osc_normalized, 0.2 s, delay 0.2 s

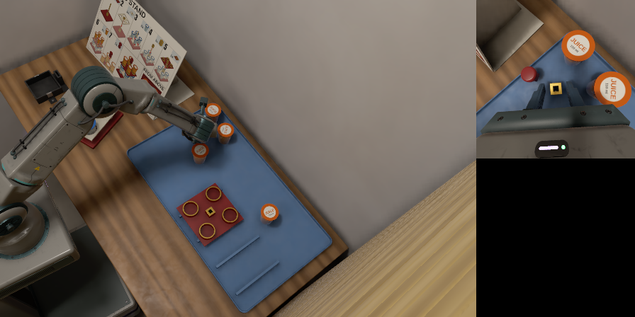R 682 89 51, 26 43 -87, 85 -52 -1, 42. Base. Camera 262 -564 1330, 33 34 -88, 84 -52 12

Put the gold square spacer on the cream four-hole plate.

[-0.002, -0.003, -0.007, 0.000, 0.005, 0.007, 0.24, 0.000, 0.000, 0.000]
